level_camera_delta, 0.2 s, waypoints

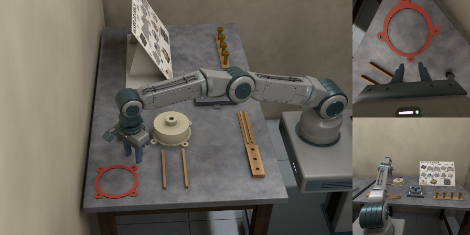R -141 1107 1082, 0 100 0, -75 0 66, 37. Base. Camera 1161, 0 66 75, 100 0 0

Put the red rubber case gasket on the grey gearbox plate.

R497513498500499501500 B500500500
